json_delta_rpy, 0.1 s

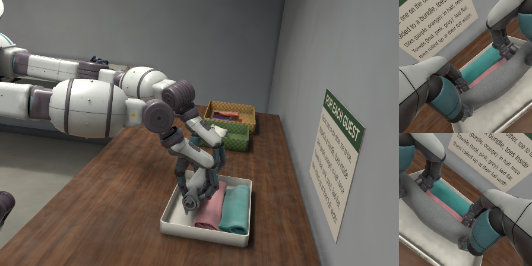R 1053 -299 893, 0 0 -100, 99 13 0, 25, tips 22 34 153, 30 78 155, 6 81 154. L 1059 -135 893, 0 0 -100, -98 19 0, 27, tips 22 -34 153, 30 -81 154, 6 -82 154. Base. Camera 1151 -1237 1402, -10 94 -33, 99 14 9

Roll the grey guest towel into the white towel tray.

{"right": {"position": {"x": 0.7, "y": -0.4, "z": -3.4}, "grip": 0.20}, "left": {"position": {"x": 0.8, "y": -0.4, "z": -2.8}, "grip": 0.22}}
